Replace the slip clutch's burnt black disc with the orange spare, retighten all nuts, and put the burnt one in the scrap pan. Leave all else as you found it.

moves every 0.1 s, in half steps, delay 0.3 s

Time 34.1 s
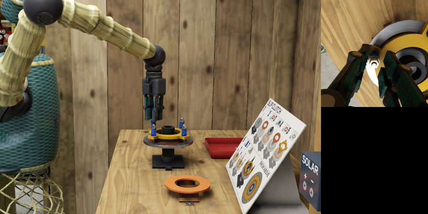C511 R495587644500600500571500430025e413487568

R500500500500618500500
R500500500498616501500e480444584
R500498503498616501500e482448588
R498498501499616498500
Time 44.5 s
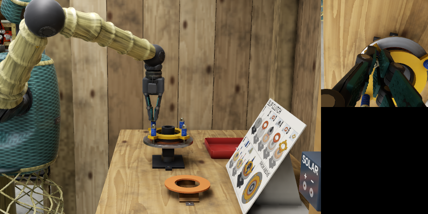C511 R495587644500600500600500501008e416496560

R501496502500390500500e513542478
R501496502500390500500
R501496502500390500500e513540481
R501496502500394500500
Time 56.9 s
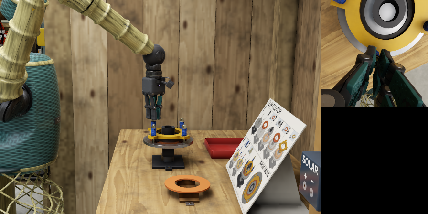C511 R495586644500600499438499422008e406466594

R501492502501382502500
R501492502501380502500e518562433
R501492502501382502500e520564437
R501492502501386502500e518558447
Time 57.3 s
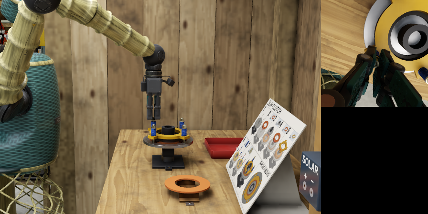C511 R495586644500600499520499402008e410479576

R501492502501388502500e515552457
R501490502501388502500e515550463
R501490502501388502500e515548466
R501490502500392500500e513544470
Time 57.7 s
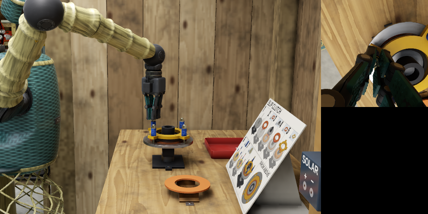C511 R495586644500600499588500452008e414491564

R501490502502392499500e512542474
R501490502500394500500e511540477
R501488502500394500500e511538479
R501488502501392502500e510536481
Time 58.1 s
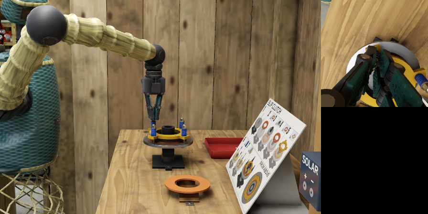C511 R495586644500600500595500532008e418502557

R501488502500392500500e510534484
R501488502500414500500
R501496502500446500500
R501502502500474500500
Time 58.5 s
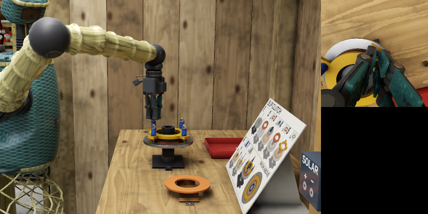C511 R495586644500600500542500591008e421510552

hold
R500502500500498500500
hold
hold
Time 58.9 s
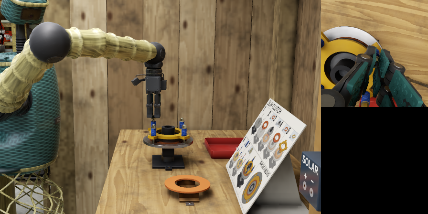C511 R495584644500600500508500600008e421514551

R498488504500506500500
R497470508500516500500
R492470521500540500500e498474515
R486486536500570500500e501464526
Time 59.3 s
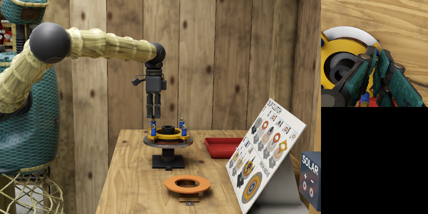C511 R495585644500600500508500600008e421514550

R485504543500590500500e503456534
R483514547500598500500e503454540
R480518547500598500500e504454544
R480524547500598500500e504454547
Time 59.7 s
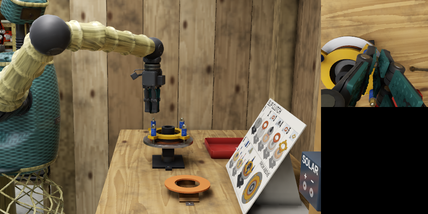C511 R493580650500600500545500589008e421509554

R480528547500598500500e505452551
R481536548502600499500e506452556
R483542547502600499500e507452563
R482552546500598500500e511454570
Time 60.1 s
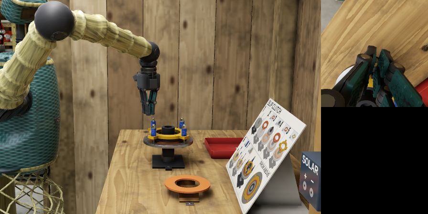C511 R489585659500600500593500536008e422499563

R480560547500598500500e515456577
R482578546502594499500e524464585
R483598541502588499500e534474593
R488602529500566500500e540490585
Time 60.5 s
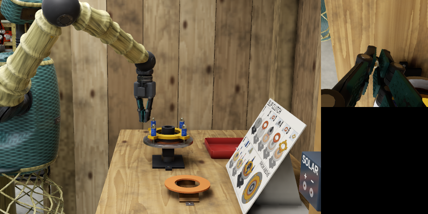C511 R485595670500600500593500464008e424488577

R492596518500540500500e541506565
R497572508502518499500e534512539
R497550503502506499500e524512521
R500526500
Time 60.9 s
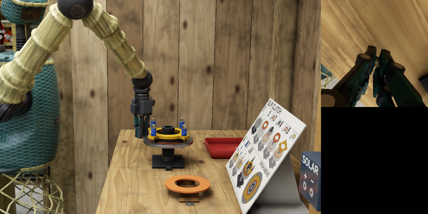C511 R482616677500600499560500420008e431483597

R500510500500500500518
hold
hold
hold
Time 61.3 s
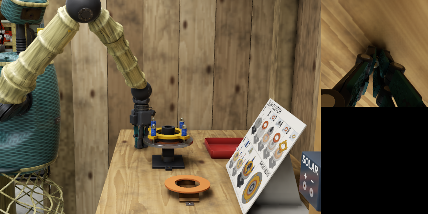C511 R482625678500600500556500417008e437485603

R498498501
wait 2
R500474500
R502446499500502500500
R506416495500508500500e456472472
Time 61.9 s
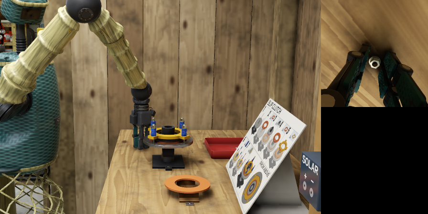C511 R482625678500600500556500417026e437485603

R512400489500516500500e450470467
R525392480500528500500e444468472
R536394471500540500500e444466482
R549398462500556500500e451468493
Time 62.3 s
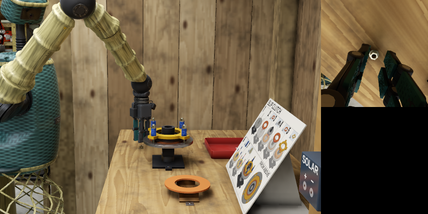C511 R483615677500600500554500416026e431481599

R560408453498568501500e459470504
R572422445498580501500e468472518
R578434440500588500500e477474528
R584446434499594498500e491476538
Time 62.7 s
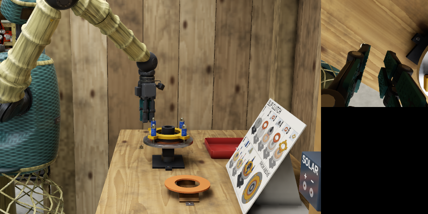C511 R490592671501600500527500404026e419474595

R588460431497598500500e504482547
R588484431498600501500e519494552
R582506436499592498500e528502550
R555528457499562498500
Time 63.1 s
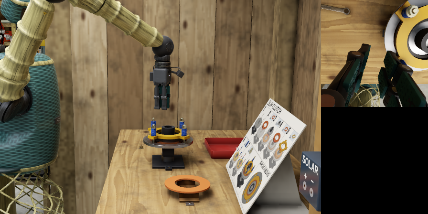C511 R506577658500600500464500407026e414469599

R524540479499530498500
R506530495499510498500
hold
hold
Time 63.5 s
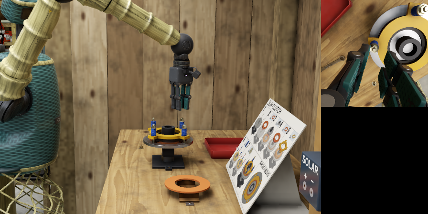C511 R522577645499600501416500446026e420469608

R500500500
R501502502
R501514502
R500526503
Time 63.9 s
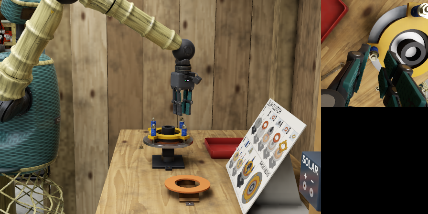C511 R523581644500600500413500450026e421470610

R500530503
R501524502
hold
R498502501
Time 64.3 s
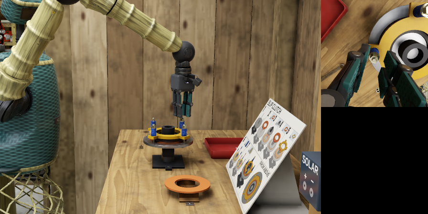C511 R523584645500600500414500450026e422470610

R498500501500500500474
hold
hold
hold
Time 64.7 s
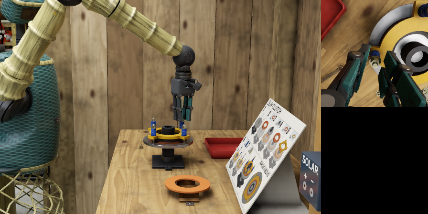C511 R523587645500600500414500450026e424471611

hold
hold
R501498502500452500500e504518459
R501498502500406500500
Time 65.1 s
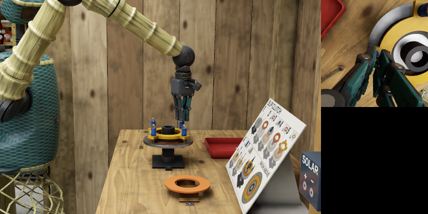C511 R523587645500600500414500450008e424471611

R500498500502386499500e511542416
R501498502503386500500
R501498502503386500500e515550420
R501498502503386500500
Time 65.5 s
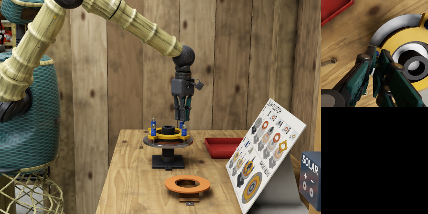C511 R523587645500600499435499424008e425474604

R501498502503386500500e514552434
R501498502501384502500
R501496502501384502500e515554444
R501496502503388500500
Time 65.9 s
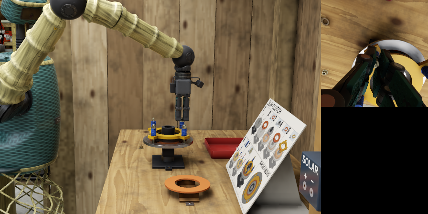C511 R523587645500600499514499401008e428484588

R501496502503388500500e513550454
R501496502502386499500
R501496502502388499500e512548463
R501496502500390500500
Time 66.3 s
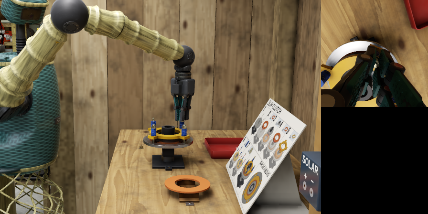C511 R523587645500600500584500445008e431494577

R501496502501392502500e512544471
R501496502501392502500
R501496502502390499500e510540475
R501496502502390499500
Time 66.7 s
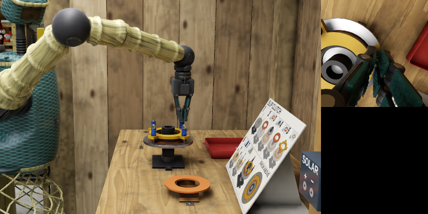C511 R523587645500600499597500525008e433504570

R501496502501392502500e510538481
R501496502501392502500
R501496502501412502500
R501496502502446499517e505520490
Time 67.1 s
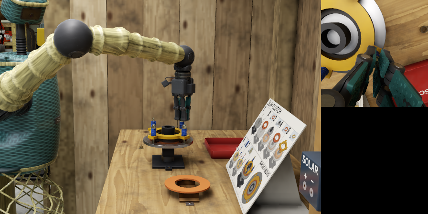C511 R523587645500600500549500587008e435512565

R501496502500474500500
hold
hold
hold
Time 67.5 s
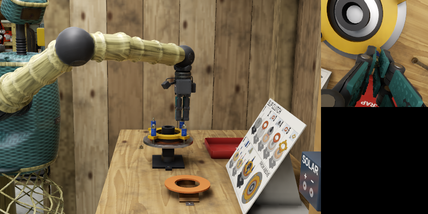C511 R523587645500600500489500599008e437518562

R500500500502528499500
R500500500502570499500
R498498501500596500500e492472512
R498498501500606500500
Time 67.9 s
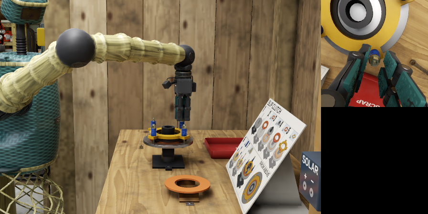C511 R523587645500600500485500599025e437518562

R500500500500606500500e490468516
R500500500500606500500
R498498501500606500500e492464521
R498498501500608500500
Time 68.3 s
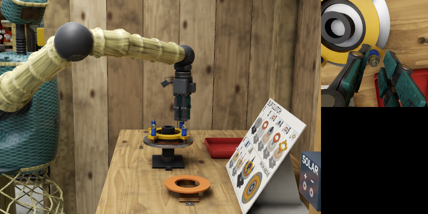C511 R523587645500600500546500589025e435513564

R500500500500610500500e490462525
R500500500500612500500
R498500501500612500500e489458533
R498498501500610500500
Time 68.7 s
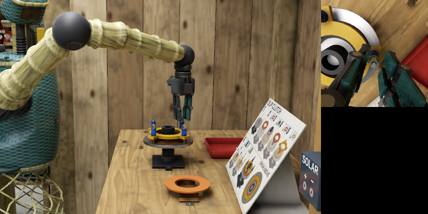C511 R523587645500600500596500529025e433505569

R500498500500610500500e488454540
R500498500498614501500e489454545
R500498503498616501500
R500498503499616498500e485450556
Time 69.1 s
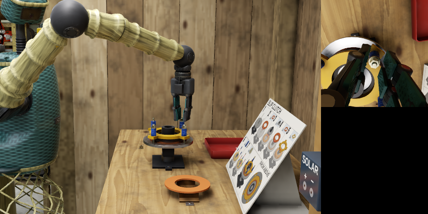C511 R523587645500600501586500449025e431495576

R498498501499616498500
R499500498500616500500e486454563
R500500500500616500500
R501500502500616500500e487456576
